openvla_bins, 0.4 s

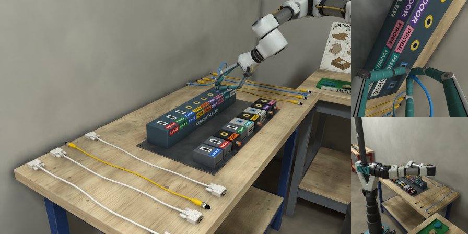R 185 -140 1345, -60 44 67, -55 -83 6, 11, tips 0 -16 200, 8 4 200, -9 6 201. Base. Camera 532, 0 -91 -41

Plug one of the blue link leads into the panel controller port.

128 131 130 129 130 127 23 128 128 128 128 128 128 128 128 128 128 128 128
